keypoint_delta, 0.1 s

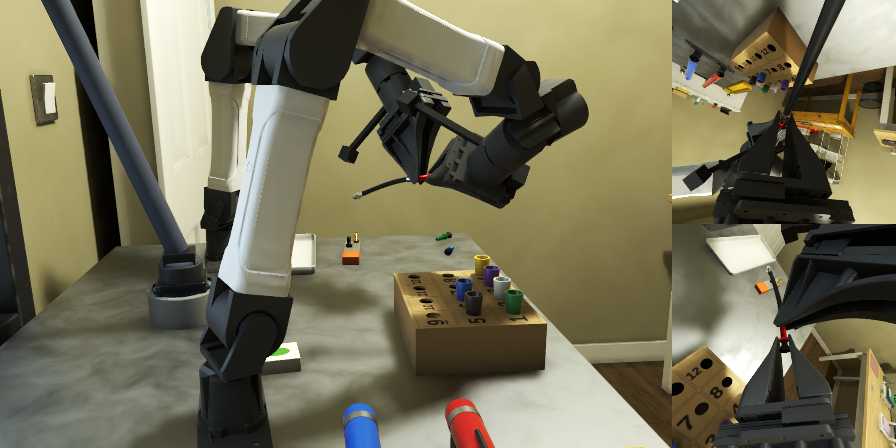R 136 147 881, -22 49 84, 41 -73 54, 13. L 116 152 910, 35 69 -63, 76 19 62, 11. Camera 340, -1 24 97, 100 3 0

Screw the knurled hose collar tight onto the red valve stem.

R500500500504493505496508494 L473498474548493549557514552
